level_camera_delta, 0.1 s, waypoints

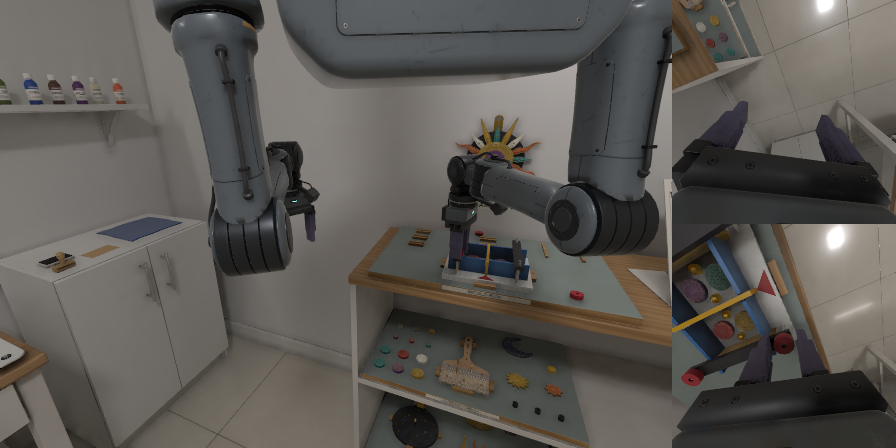R 303 356 771, 0 100 -1, -62 -1 -79, 35. L -121 307 759, 0 100 0, -82 0 -57, 94. Base. Camera 456, -1 33 94, 100 4 0

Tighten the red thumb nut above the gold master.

R500499500500399501500 L500500500500501500500 B500500500
